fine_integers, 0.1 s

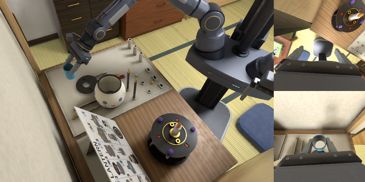R 594 -633 160, 68 -25 -69, -34 -94 0, 46. L 430 117 339, 0 0 -100, 0 -100 0, 110. Base. Camera 954 -69 861, -51 -28 -81, -55 83 7
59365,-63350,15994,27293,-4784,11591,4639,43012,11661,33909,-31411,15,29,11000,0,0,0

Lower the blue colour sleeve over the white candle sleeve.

59368,-57901,18238,28079,-2779,11904,3643,43013,11642,33909,-31422,15,3,11000,-2,1,-1
